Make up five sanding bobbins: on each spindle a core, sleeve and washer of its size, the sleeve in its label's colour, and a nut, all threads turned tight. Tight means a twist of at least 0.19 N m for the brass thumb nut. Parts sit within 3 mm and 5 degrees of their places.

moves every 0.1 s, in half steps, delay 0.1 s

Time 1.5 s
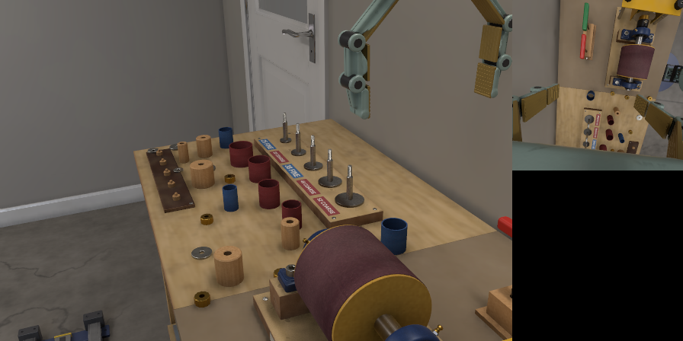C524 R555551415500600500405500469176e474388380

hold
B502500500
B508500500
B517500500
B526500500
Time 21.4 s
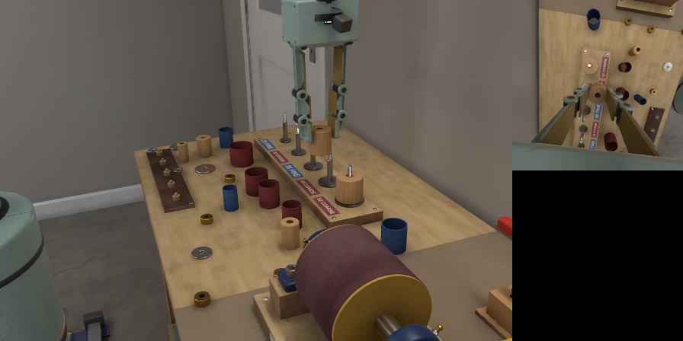C524 R529582491499600498405498468044e442424473

R515506525
R506504509
R504502503
hold
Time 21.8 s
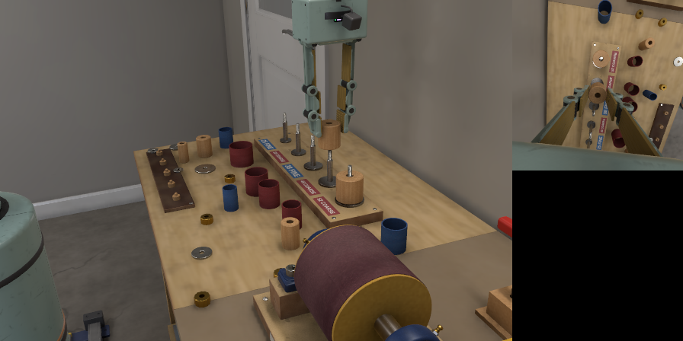C524 R533583496500600499405500468044e443425474

R500502500
hold
hold
hold
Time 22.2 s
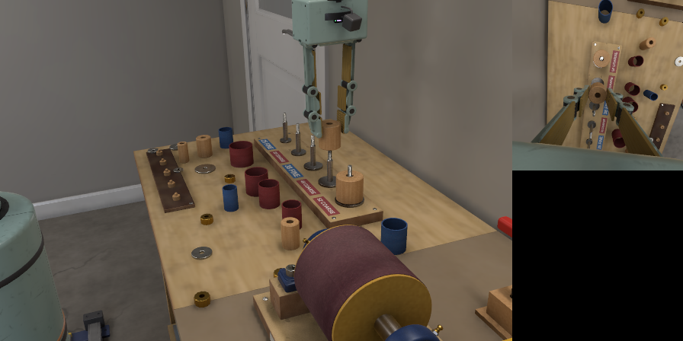C524 R533583496500600500405500468044e443425474

R500510500
R500522500
R500534500
R500536500
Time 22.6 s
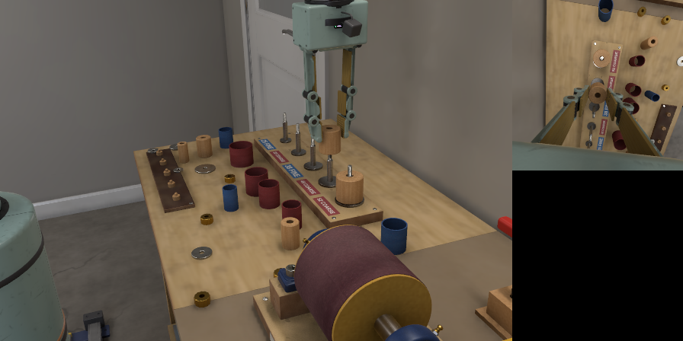C524 R533588496500600500405499468044e446427475

R500538500
R500538500
R500542500
R500540500
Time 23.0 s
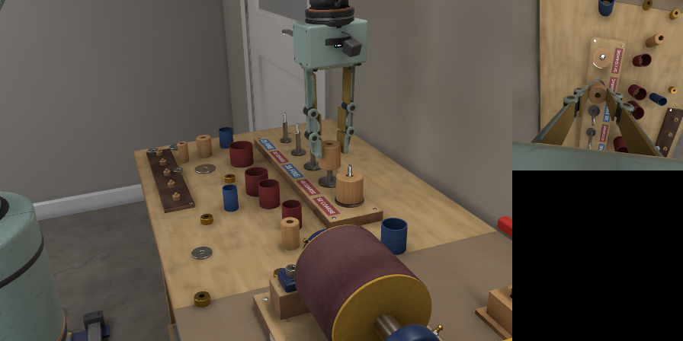C524 R533597496500600500405500468044e451430476

R500534500
R500528500
R500516500
hold
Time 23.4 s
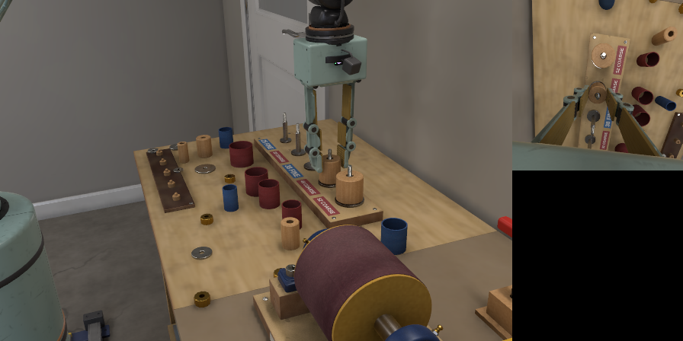C524 R533603496500600500405500468044e454433477

R500500500
hold
R500500500500500500511
hold
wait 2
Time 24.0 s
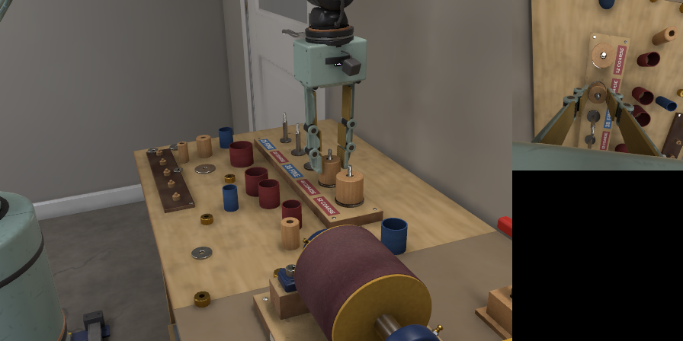C524 R533603496500600500405500468054e454433477

R500498500
R500480500
R497460504
R483444515
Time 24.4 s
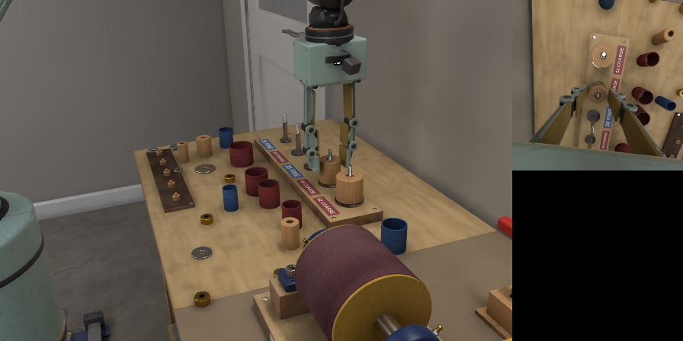C524 R533600496500600500405500468055e451431476

R464442529500502500500
R444456548500508500500
R427476561500510502500
R421494570500512502500
